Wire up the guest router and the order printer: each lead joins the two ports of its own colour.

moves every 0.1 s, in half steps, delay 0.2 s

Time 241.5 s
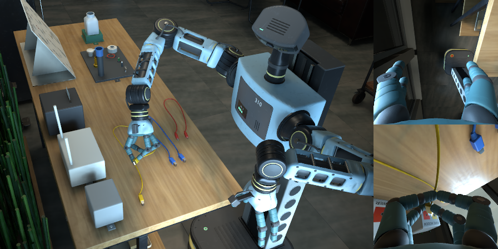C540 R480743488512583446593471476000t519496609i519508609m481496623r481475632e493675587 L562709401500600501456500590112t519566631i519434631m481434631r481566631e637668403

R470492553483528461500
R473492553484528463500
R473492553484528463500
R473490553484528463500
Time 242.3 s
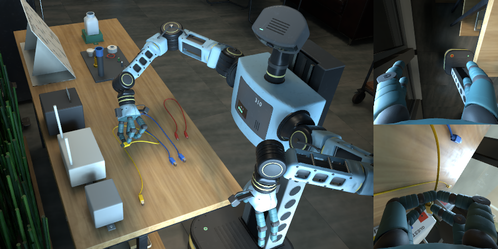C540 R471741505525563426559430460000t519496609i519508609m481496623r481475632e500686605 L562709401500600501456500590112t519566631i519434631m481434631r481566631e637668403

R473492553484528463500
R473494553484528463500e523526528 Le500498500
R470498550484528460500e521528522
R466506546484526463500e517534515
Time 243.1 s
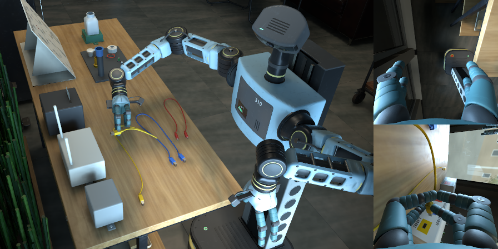C540 R459741519522539411512408463000t519496609i519508609m481496623r481475632e506695613 L562709401500600500456500590112t519566631i519434631m481434631r481566631e637668403

R469512485
R486504491
hold
hold
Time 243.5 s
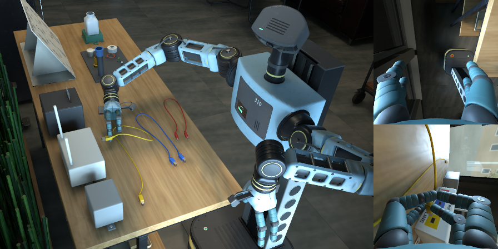C540 R452745517521537410508407463000t519496609i519508609m481496623r481475632e501700607 L561709401500600500456500590112t519566631i519434631m481434631r481566631e637668403

hold
hold
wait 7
R490498495497498500500e491516484
R478498491496496498500e485526470
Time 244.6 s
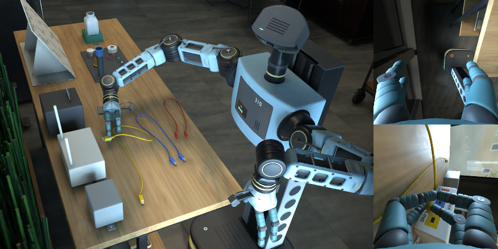C540 R451746517520538410509407463000t519496609i519508609m481496623r481475632e501701606 L561709401500600500456500590112t519566631i519434631m481434631r481566631e637668403

R472500488496496498500e483528464
R475500488e485526467
R480500491e491520476
R489498494
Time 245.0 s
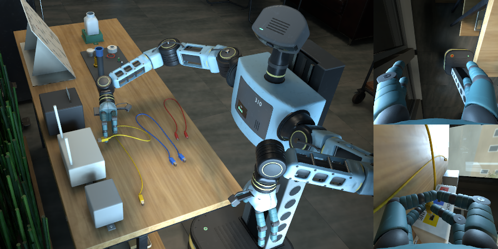C540 R448745515523536409509407465000t519496609i519508609m481496623r481475632e499704603 L561709401500600500456500590112t519566631i519434631m481434631r481566631e637668403

R492498497
R494498497
R494500497
R494500497e499512490
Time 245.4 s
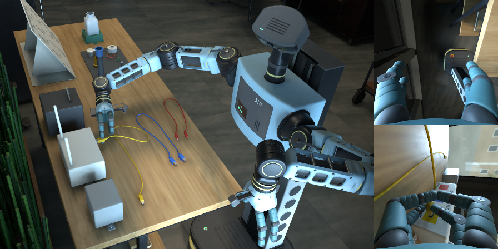C540 R446746514523536409509407465000t519496609i519508609m481496623r481475632e498706600 L562709401500600500456500590112t519566631i519434631m481434631r481566631e637668403

R496498498e500518492
R496498498e500516492
R494500497
R493500496
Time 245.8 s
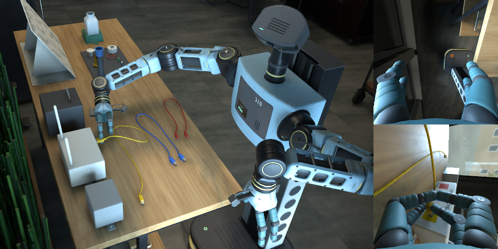C540 R445746514523536409509407465000t519496609i519508609m481496623r481475632e498707598 L562709401500600500456500590112t519566631i519434631m481434631r481566631e637668403

R495500494
R493498493e498512489
Re499512490
hold
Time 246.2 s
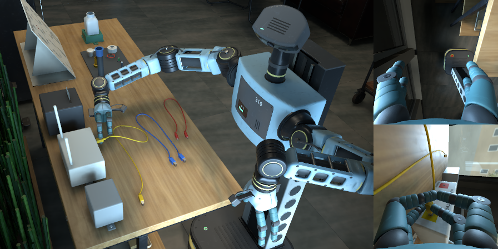C540 R444746513523536409509407465000t519496609i519508609m481496623r481475632e498709597 L562709401500600500456500590112t519566631i519434631m481434631r481566631e637667403

R496500496
hold
R499498499499500501500
hold
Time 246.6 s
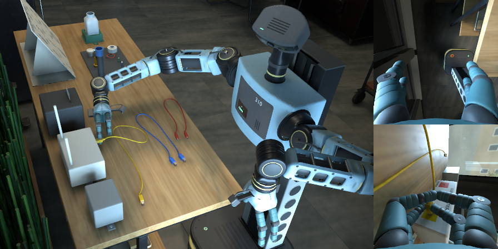C540 R444746513523536409508407465000t519496609i519508609m481496623r481475632e498710597 L562709401500600500456500590112t519566631i519434631m481434631r481566631e637667403

hold
Rt500499500i500499500m500497496r500496500
Rt500501500i500501500m500495494r500483500
Rt500501500i500500499m500494493r500482500
Rt500501500m500493493r500482499
Ri500499499r500496499
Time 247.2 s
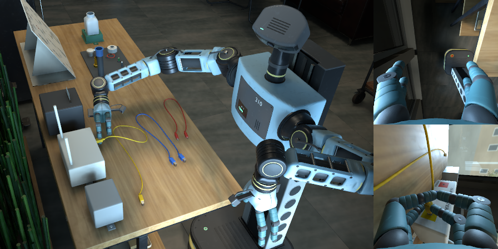C540 R443745513522535409509406466000t519495610i519508610m481495621r481470632e498710597 L562709401500600500456500590112t519566631i519434631m481434631r481566631e637667403

Ri500499500m500494497r500504500
Rm500495499r500508500
Rm500497502
Rm500499503
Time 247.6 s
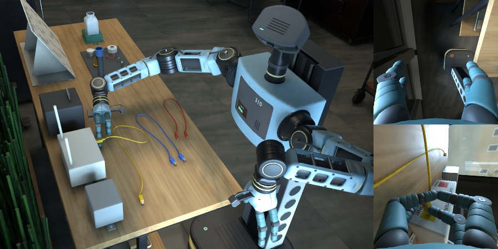C540 R443745512523535409509406466000t519496610i519509610m481492617r481458631e498710596 L562709401500600500456500590112t519566631i519434631m481434631r481566631e637668403

Rm500504505
Rm500507505
Rm500510504
Rm500504500
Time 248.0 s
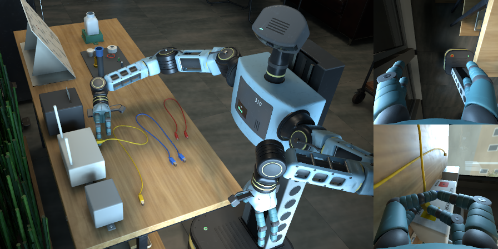C540 R443746513522535409509406466000t519496610i519509610m481491620r481463631e498710597 L561709401500600500456500590112t519566631i519434631m481434631r481566631e637668403

Rm500499497
Rm500496497
hold
Rm500498499r500499500
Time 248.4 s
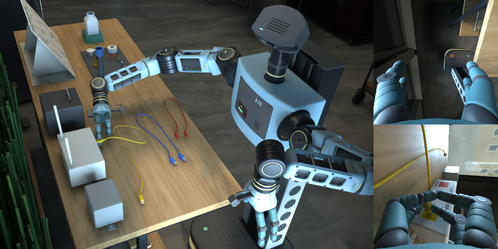C540 R443746513522535409509406466000t519496610i519509610m481497622r481464631e498710597 L561709401500600500456500590112t519566631i519434631m481434631r481566631e637668403

Rm500497498
Rt500497499i500503499m500501496r500505497
R501498507503500503500t500486499i500512499m500524488r500515479
R499494517508500506500t500486499m500533483r500514479
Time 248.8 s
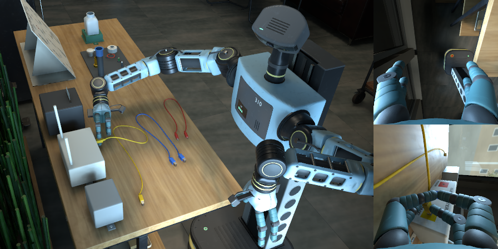C540 R443746512523535409509406466000t519496610i519509610m481495621r481463631e498710597 L562709401500600500456500590112t519566631i519434631m481434631r481566631e637668403

R499490520517500512500t500487500m500525490r500509482
R502488517525500518500m500511496r500505488
R505488511532502522500r500502495
R508488506536502524500
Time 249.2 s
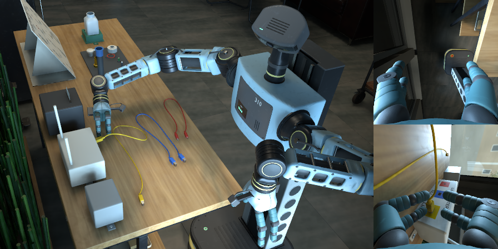C540 R443745514521540411511408462022t519482609i519520609m481520608r481477613e498709598 L561709401500600500456500590112t519566631i519434631m481434631r481566631e637668403

R508492503537502525500r500500501
R510492502539500527500
R510496499539500527500
R511496498539500527500
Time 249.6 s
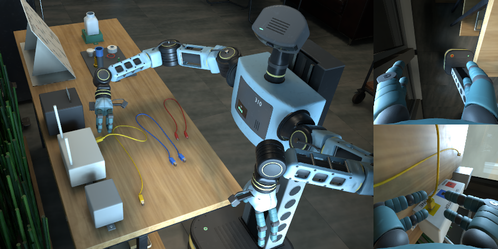C540 R444744516514558420522419445026t519479609i519521609m481522609r481479608e499703602 L562709401500600500456500590112t519566631i519434631m481434631r481566631e637668403

R511500495539502527500
R511502495539502527500
R510504493539502527500
R510508493539502527500
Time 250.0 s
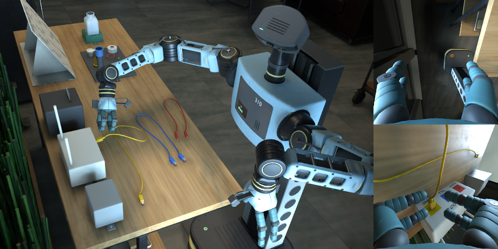C540 R445744516504576435533438429027t519479609i519521609m481522609r481479610e499699604 L562709401500600500456500590112t519566631i519434631m481434631r481566631e637668403

R509510492539502527500
R510514493539500527500
R509518495539500527500
R507520496539500527500
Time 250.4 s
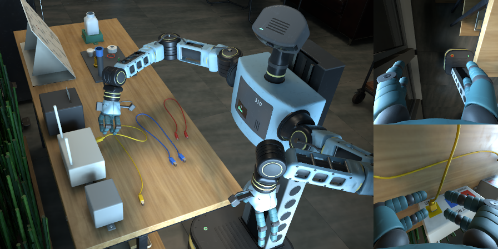C540 R446746515491588454540460417027t519479609i519521609m481522609r481479610e497696602 L562709401500600500456500590112t519566631i519434631m481434631r481566631e637667403

R504522499537502525500
R500522500532502522500
R499524501525502518500
R497528503517500512500
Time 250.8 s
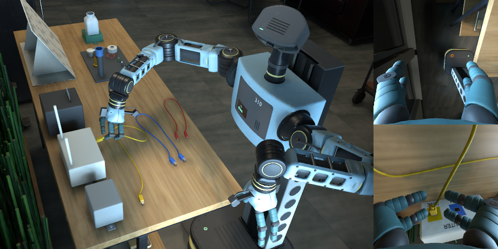C540 R447750515477594474544486411027t519479609i519521609m481522609r481479610e495695597 L562709401500600500456500590112t519566631i519434631m481434631r481566631e637668403

R497522503
R498514504503500503500
hold
hold
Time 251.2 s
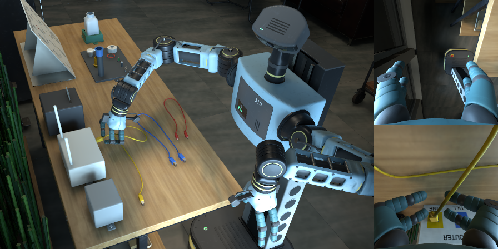C540 R446754515470594485544500410027t519479609i519521609m481522609r481479610e493696593 L562709401500600500456500590112t519566631i519434631m481434631r481566631e637668403

hold
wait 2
Rt500505500i500495500m500495501r500505500
hold
Rt500505500i500495500m500495500r500505500
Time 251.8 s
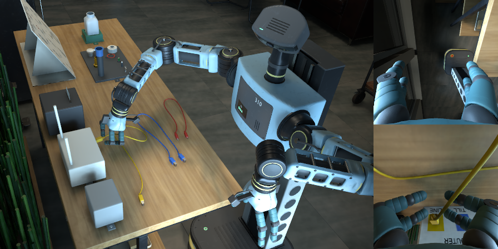C540 R446755515469594485544500410026t519479609i519521609m481522609r481479610e493696593 L562709401500600500456500590112t519566631i519434631m481434631r481566631e637668403

Rt500505500i500495500m500495500r500506500
Rt500505500i500495500m500495500r500505500
Rt500505500i500495500m500495500r500505500
Rt500505500i500495500m500495500r500506500
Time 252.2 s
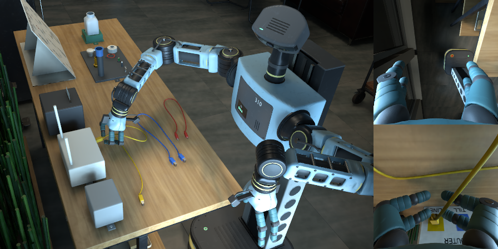C540 R446755515469594485544500410014t519485609i519515609m481516609r481485610e493696593 L562709401500600500456500590112t519566631i519434631m481434631r481566631e637668403

Rt500505500i500495500m500495500r500506500
Rt500505500i500495500m500495500r500506500
Rt500505500i500495500m500495500r500501499
Rt500502500i500497500m500499500r500502499
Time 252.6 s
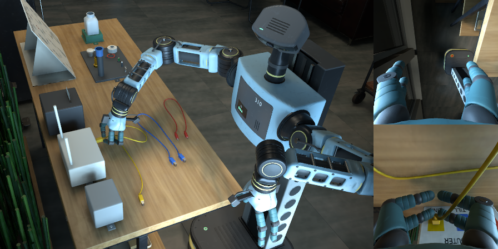C540 R446755515469594485544500410002t519492609i519510609m481510609r481491610e493696593 L562709401500600500456500590112t519566631i519434631m481434631r481566631e637668403

R501502501t500503498i500496497m500495496r500506496
Rt500506495i500491493m500490492r500512492
R497502500t500508492i500487489m500486488r500516487
R496502498t500508493m500486489r500515488
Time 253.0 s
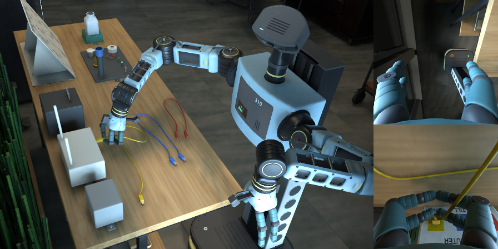C540 R446755515469594485544500410000t519494609i519507609m481509610r481492610e493696593 L562709401500600500456500590112t519566631i519434631m481434631r481566631e637668403

R492500497
R490500495m500490493r500510493
R490500495
R490500495m500490492r500510492
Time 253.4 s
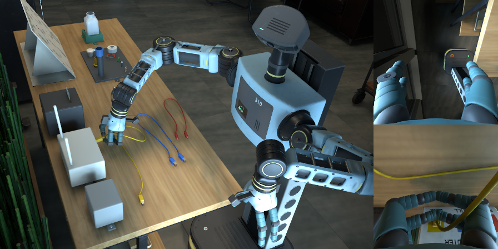C540 R445755515469594485544500410000t519496608i519506608m481505607r481497607e493697593 L562709401500600500456500590112t519566631i519434631m481434631r481566631e637668403

R492500497m500489491
R493500498
hold
hold
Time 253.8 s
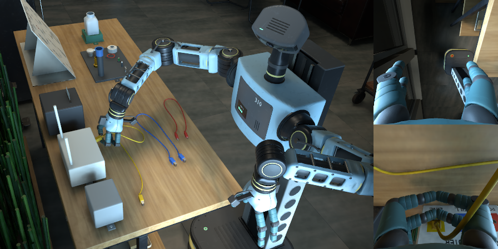C540 R443755514469594485544500410000t519496608i519506608m481506608r481496608e493697592 L561709401500600500456500590112t519566631i519434631m481434631r481566631e637668403

hold
hold
hold
hold
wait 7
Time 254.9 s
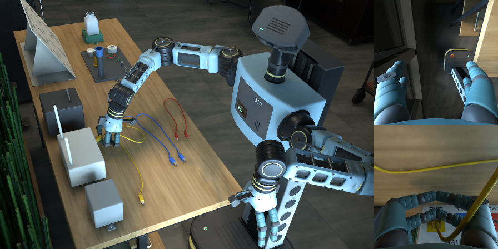C540 R443756514469594485544500410000t519496608i519506608m481506608r481496608e492697591 L562709401500600500456500590112t519566631i519434631m481434631r481566631e637668403

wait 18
Rt500506495i500490492m500490492r500509492
Rt500497499i500500497m500500497r500499497
R501498501t500486501i500512500m500512500r500486500
Rt500483501i500518501m500517501r500481501
Rt500485501i500516502
Rm500510501
hold
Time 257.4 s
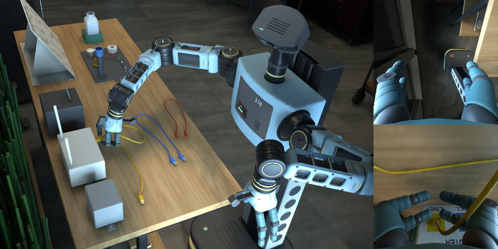C540 R443756514469594485544500410019t519482609i519517608m481517609r481483609e492697591 L562709401500600500456500590112t519566631i519434631m481434631r481566631e637668403

hold
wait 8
R511496506
R520494509
R521494511
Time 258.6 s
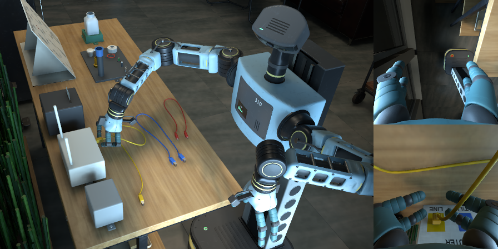C540 R443756514469594485544500410031t519477609i519523609m481524609r481476609e492697591 L562709401500600500456500590112t519566631i519434631m481434631r481566631e637668403

R517494509
hold
R506498503
hold
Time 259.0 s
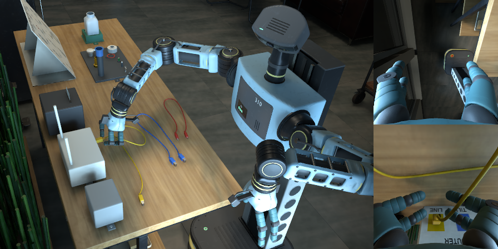C540 R445755515469594485544500410031t519477609i519523609m481524609r481476609e493697593 L562709401500600500456500590112t519566631i519434631m481434631r481566631e637668403

hold
Rt500505500i500495500m500495500r500505500
hold
Ri500495500m500495500r500505500
Rt500505500i500495500m500495500r500505500
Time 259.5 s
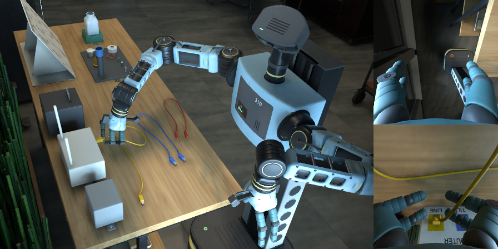C540 R446755515469594485544500410027t519479609i519522609m481522609r481478609e493697594 L562709401500600500456500590112t519566631i519434631m481434631r481566631e637668403

Rt500505500i500495500m500495500r500505500
Ri500495500m500495500r500505500
Rt500505500i500495500m500495500r500505500
Rt500505500i500495500m500495500r500505500
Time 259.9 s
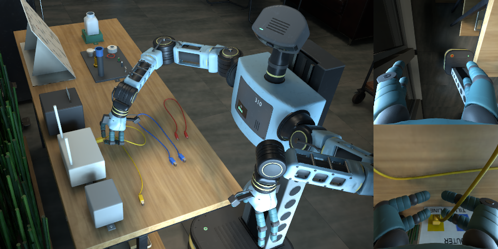C540 R446755515469594485544500410015t519485609i519516609m481516609r481484609e493697594 L562709401500600500456500590112t519566631i519434631m481434631r481566631e637668403

Ri500495500m500495500r500505500
Rt500505500i500495500m500495500r500505500
Rt500505500i500495500m500495500r500505500
Ri500495500m500500499r500505500
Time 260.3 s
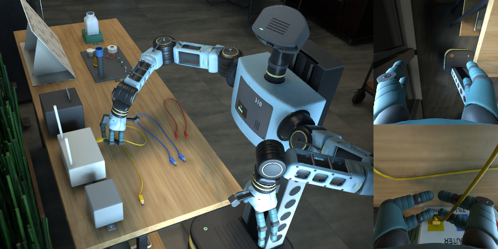C540 R446755515469594485544500410004t519490609i519510609m481511609r481489609e493697594 L562709401500600500456500590112t519566631i519434631m481434631r481566631e637668403

Rt500500499i500499500m500498499r500501499
R500500503t500503497i500495496m500493495r500507495
R500502503t500506495i500490492m500487491r500511491
R497502500t500508494i500488490m500485489r500514489
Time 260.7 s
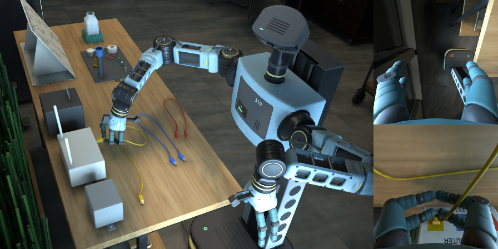C540 R446755515469594485544500410000t519493609i519507609m481510610r481492610e493697594 L562709401500600500456500590112t519566631i519434631m481434631r481566631e637668403

R496500498
R494500497t500507495i500489491m500490492r500509493
R492500497
R490502495
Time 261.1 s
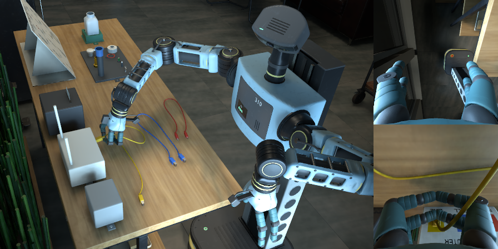C540 R445755515469594485544500410000t519495607i519505608m481505607r481496607e493697593 L562709401500600500456500590112t519566631i519434631m481434631r481566631e637668403

R487502495t500505497i500491493m500492494r500508494
R490502495t500502499i500495497m500496497r500504497
R492500497t500505497i500491494m500491494r500508494
Rt500507495i500489491m500489491r500511492
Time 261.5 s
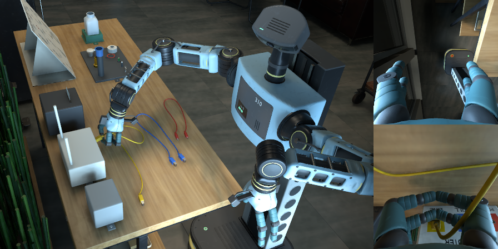C540 R444755514469594485544500410000t519495607i519505608m481506608r481495608e493697592 L561709401500600500456500590112t519566631i519434631m481434631r481566631e637667403

Rr500511491
Rm500489491
Rt500507495
hold
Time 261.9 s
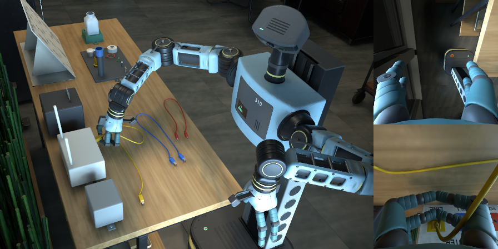C540 R443755514469594485544500410000t519495608i519505608m481505608r481495608e493697591 L562709401500600500456500590112t519566631i519434631m481434631r481566631e637668403

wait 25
Rr500510492
Rt500500498i500497495m500496495r500503496
R504498502t500489501i500510500m500509500r500490500
Rt500485501i500518501m500517501r500482501
Rt500484502i500517502m500517502r500483502
R501500501m500512501
hold
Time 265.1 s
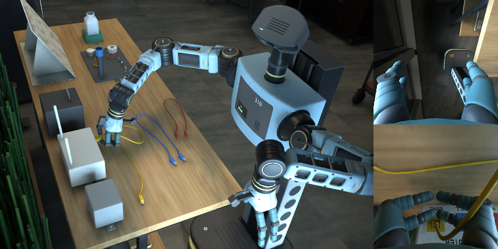C540 R443755514469594485544500410009t519486608i519512608m481512608r481488608e493697591 L562709401500600500456500590112t519566631i519434631m481434631r481566631e637668403

hold
hold
hold
R508492506
R515486510
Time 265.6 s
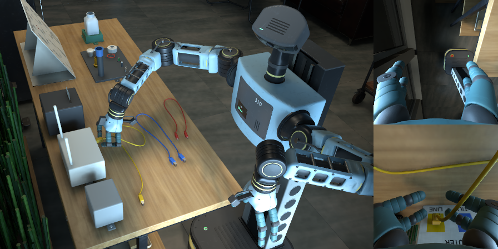C540 R443756514469594485544500410031t519476609i519523609m481523609r481477609e493697591 L562709401500600500456500590112t519566631i519434631m481434631r481566631e637668403

R518484510
R517486509
R511490506
hold
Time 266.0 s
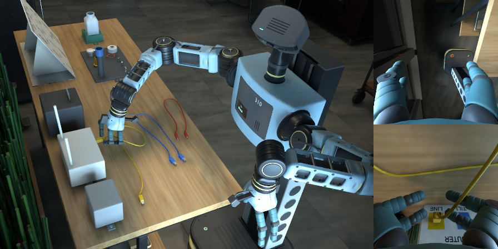C540 R445754515469594485544500410031t519476609i519523609m481523609r481477609e493697593 L562709401500600500456500590112t519566631i519434631m481434631r481566631e637668403

R503498503503500500500
R501498501
hold
R501498501500500500500
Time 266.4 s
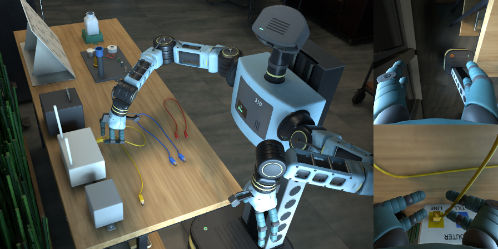C540 R446753515469594485544500410031t519476609i519523609m481523609r481477609e493696594 L562709401500600500456500590112t519566631i519434631m481434631r481566631e637668403

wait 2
R501500501t500505500i500495500m500495500r500505500
hold
Rt500505500i500495500m500495500r500505500
Rt500505500i500495500m500495500r500505500
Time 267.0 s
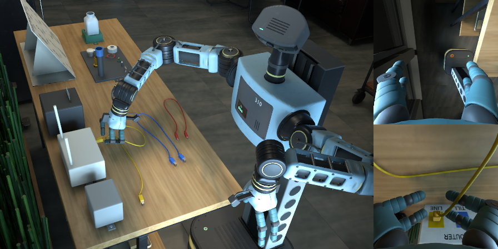C540 R446753515469594486544501410029t519477609i519523609m481523609r481477609e493696593 L562709401500600500456500590112t519566631i519434631m481434631r481566631e637668403

Rt500505500i500495500m500495500r500505500
Rt500505500i500495500m500495500r500505500
Rt500505500i500495500m500495500r500505500
Rt500505500i500495500m500495500r500505500
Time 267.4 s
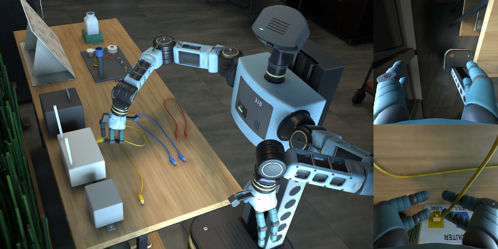C540 R446753515469594486544501410016t519484609i519516609m481517609r481484609e493696593 L562709401500600500456500590112t519566631i519434631m481434631r481566631e637668403

Rt500505500i500495500m500495500r500505500
Rt500505500i500495500m500495500r500505500
Rt500505500i500495500m500495500r500505500
Rt500505500i500495500m500500499r500500499
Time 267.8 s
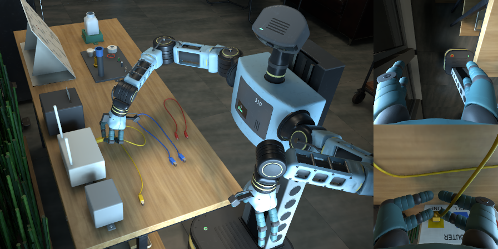C540 R446753515469594486544501410005t519490609i519511609m481511609r481489609e493696593 L562709401500600500456500590112t519566631i519434631m481434631r481566631e637668403

R501500501t500505500i500495500m500501499r500500499
R501504501t500505500i500494500
R500506500t500505499i500494499
R496504498t500502498i500497497m500499499
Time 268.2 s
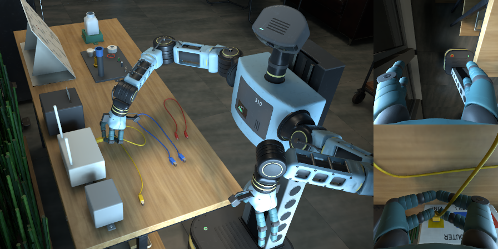C540 R446753515469594486544501410000t519495610i519507610m481511610r481490610e493696593 L562709401500600500456500590112t519566631i519434631m481434631r481566631e637668403

R492502497t500505495i500493494m500495497r500505497
R489500494t500507493i500489490m500490494r500509494
R486500494t500510491i500485486m500487490r500513490e495492489
R483500491i500485487m500487491e493496484
